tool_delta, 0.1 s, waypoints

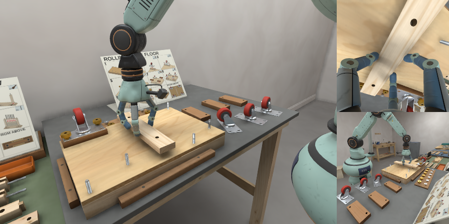R -107 261 517, -2 100 -1, -81 -2 -59, 59, tips 0 -43 146, 30 18 146, -29 18 146. Base. Camera 352, -2 39 92, 100 5 0

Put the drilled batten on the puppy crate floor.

R501501514500500500485t500513497i499492499m502492498 B500500500
